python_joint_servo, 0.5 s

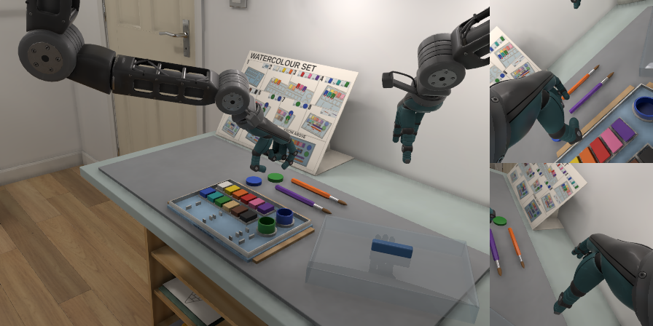R joints 3 84 -66 130 -14 -42 91, 286 -309 179, -1 0 -100, 99 14 -1, 96, tips 15 -12 123, 21 106 124, 4 106 125, -13 107 122. L joints 2 24 -66 102 -8 -49 33, 276 -37 81, -1 0 -100, -75 66 1, 28, tips 16 -18 108, 15 -78 113, 6 -43 74, -10 -40 65. Torso joints 556. Base. Camera -618 -257 507, 87 28 -41, 32 -95 3
right.servo_j([0.052, 1.466, -1.149, 2.274, -0.241, -0.726, 1.584])
right.gripper.move(0.096)
right.move_thumb(0.015, -0.012, 0.123)
right.move_index(0.021, 0.106, 0.124)
right.move_middle(0.004, 0.106, 0.125)
right.move_ring(-0.013, 0.107, 0.122)
left.servo_j([0.033, 0.410, -1.149, 1.777, -0.137, -0.850, 0.578])
left.gripper.move(0.028)
left.move_thumb(0.016, -0.018, 0.108)
left.move_index(0.015, -0.078, 0.113)
left.move_middle(0.006, -0.043, 0.074)
left.move_ring(-0.010, -0.040, 0.065)
torso.move(0.556)
base.move(0.000, 0.000, 0.000)

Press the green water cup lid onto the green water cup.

right.servo_j([0.051, 1.467, -1.149, 2.276, -0.243, -0.726, 1.586])
left.servo_j([0.051, 0.244, -0.973, 1.555, -0.284, -0.896, 0.827])
left.gripper.move(0.031)
left.move_thumb(0.016, -0.015, 0.107)
left.move_index(0.015, -0.078, 0.108)
left.move_middle(0.006, -0.044, 0.074)
left.move_ring(-0.010, -0.040, 0.066)
